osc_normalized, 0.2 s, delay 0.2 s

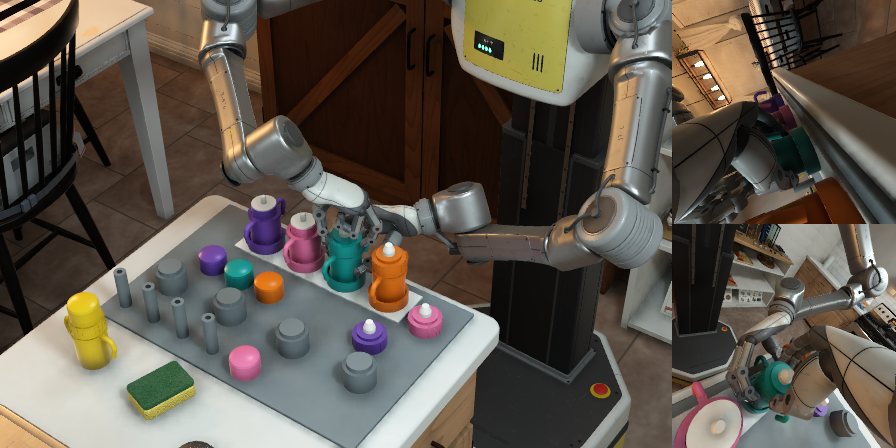R 545 -61 113, 1 0 -100, -56 83 -1, 49, tips 13 17 134, 27 82 135, 8 82 135, -11 47 60. L 541 -63 54, 94 -14 -33, 14 99 0, 50, tips 13 -17 134, 27 -83 135, 7 -83 135, -11 -83 131. Base. Camera 1700 908 1366, -59 -51 -63, -63 77 -3

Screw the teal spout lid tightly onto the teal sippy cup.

[0.007, 0.002, -0.001, -0.002, 0.000, 0.008, 0.35, 0.000, 0.000, 0.000, 0.000, 0.000, 0.000, 0.000, 0.000, 0.000, 0.000, 0.000, 0.000, 0.003, 0.005, -0.002, 0.000, 0.000, 0.000, 0.34, 0.000, 0.000, 0.000, 0.000, 0.000, 0.000, 0.000, 0.000, 0.000, 0.000, 0.000, 0.000, 0.000, 0.000, 0.000]
